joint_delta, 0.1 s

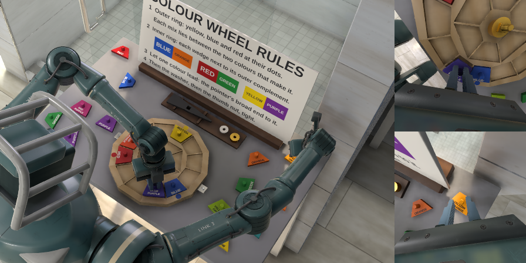R joints 88 32 -101 28 -61 65 130, 687 -363 53, 33 27 -90, 64 -77 1, 27. L joints 104 3 -109 101 -74 67 -35, 337 -68 50, -8 -5 -100, 80 -60 -4, 12. Torso joints 355. Base. Camera -205 -528 1401, 47 29 -83, 56 -83 4

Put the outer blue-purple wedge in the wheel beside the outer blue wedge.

R500500500500500500500500 L496499496499496497502496 B500500500
